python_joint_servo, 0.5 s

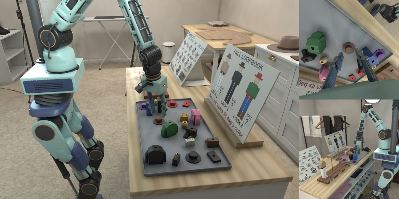R joints 23 40 -3 117 35 24 74, 452 -135 66, 13 16 -98, -75 66 1, 47. Torso joints 418. Base. Camera 319 -1039 586, 9 89 -45, 99 -11 -2
arm.servo_j([0.395, 0.693, -0.049, 2.045, 0.610, 0.419, 1.295])
arm.gripper.move(0.047)
torso.move(0.418)
base.move(0.000, 0.000, 0.000)

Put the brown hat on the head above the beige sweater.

arm.servo_j([0.396, 0.698, -0.046, 2.046, 0.612, 0.407, 1.290])
